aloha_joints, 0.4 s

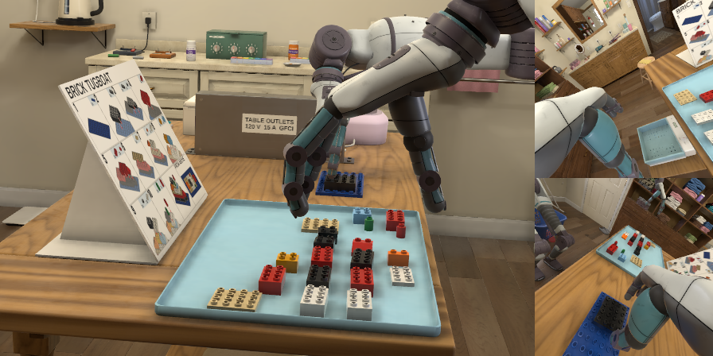R joints 126 56 -91 79 125 -81 -77, 777 -335 57, -1 -2 -100, -14 99 -2, 47, tips 21 12 153, 21 104 155, 9 54 92. L joints 104 98 -50 123 76 -78 46, 582 542 215, 0 0 -100, -94 -33 0, 119, tips 22 14 152, 30 -130 154, 6 -130 154. Torso joints 282. Base. Camera 458 1436 438, 24 -94 -23, -97 -26 4
[1.810, 1.712, -0.865, 2.141, 1.333, -1.355, 0.806, 1.00, 0.022, 0.014, 0.152, 0.030, -0.130, 0.154, 0.006, -0.130, 0.154, 2.205, 0.969, -1.596, 1.384, 2.188, -1.408, -1.349, 0.39, 0.021, 0.012, 0.153, 0.021, 0.104, 0.155, 0.009, 0.054, 0.092, 0.282, 0.000, 0.000, 0.000]

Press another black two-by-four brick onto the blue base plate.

[1.812, 1.712, -0.863, 2.140, 1.336, -1.357, 0.804, 1.00, 0.022, 0.014, 0.152, 0.030, -0.130, 0.154, 0.006, -0.130, 0.154, 2.251, 0.992, -1.622, 1.492, 2.176, -1.301, -1.168, 0.24, 0.021, 0.025, 0.153, 0.022, 0.090, 0.155, 0.009, 0.054, 0.092, 0.281, 0.000, 0.000, 0.000]
